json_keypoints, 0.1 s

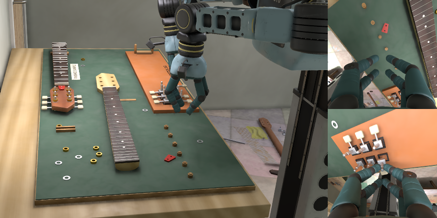R 333 -133 84, -17 21 -96, -28 -95 -16, 3, tips 19 -10 130, 19 9 131, -19 6 130, -19 -6 130. L 406 189 125, 0 0 -100, 88 -48 0, 14, tips 19 15 131, 19 -15 131, -19 -15 131, -19 15 131. Base. Camera 725 1205 574, -23 -89 -40, -97 22 7
{"right": {"points": [352.4, -158.2, 199.1, 335.8, -121.9, 85.4, 329.3, -143.7, 81.7], "thumb": [18.6, -9.9, 130.5], "index": [18.6, 9.4, 131.3], "middle": [-18.6, 5.9, 130.3], "ring": [-18.6, -5.9, 130.3]}, "left": {"points": [406.1, 188.9, 244.6, 421.3, 180.8, 124.6, 391.6, 197.0, 124.6], "thumb": [18.6, 15.2, 131.1], "index": [18.6, -14.9, 130.7], "middle": [-18.6, -15.1, 130.6], "ring": [-18.6, 14.5, 130.8]}, "base": [0.0, 0.0, 0.000]}

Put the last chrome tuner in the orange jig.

{"right": {"points": [358.4, -156.5, 193.8, 336.6, -124.6, 79.8, 331.8, -143.8, 77.1], "thumb": [18.6, -3.4, 127.9], "index": [18.6, -1.7, 126.5], "middle": [-18.6, -1.9, 126.6], "ring": [-18.6, 1.8, 126.6]}, "left": {"points": [406.1, 189.0, 244.6, 421.3, 180.8, 124.6, 391.5, 197.1, 124.6], "index": [18.6, -15.0, 130.6], "middle": [-18.6, -15.2, 130.5]}, "base": [0.1, 0.1, 0.000]}
